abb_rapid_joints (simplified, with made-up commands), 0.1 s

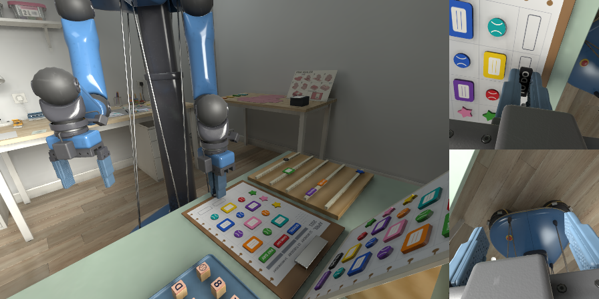R joints -24 19 94 0 -114 24, 500 -27 117, 0 0 -100, 0 -100 0, 94. L joints 10 2 103 0 -106 -55, 440 281 41, 0 0 -100, -71 -71 0, 13. Torso joints 653. Base. Camera 936 339 362, -93 -6 -37, -5 100 -5
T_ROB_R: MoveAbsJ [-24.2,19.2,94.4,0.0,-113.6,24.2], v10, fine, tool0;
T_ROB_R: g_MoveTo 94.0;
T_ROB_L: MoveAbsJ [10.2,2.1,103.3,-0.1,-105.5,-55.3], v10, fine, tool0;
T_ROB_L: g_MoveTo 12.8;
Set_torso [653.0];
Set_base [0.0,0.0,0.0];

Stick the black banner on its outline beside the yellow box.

T_ROB_L: MoveAbsJ [10.3,2.1,102.5,-0.1,-104.7,-55.1], v40, fine, tool0;
T_ROB_L: g_MoveTo 0.0;
Set_base [0.0,-0.1,0.0];
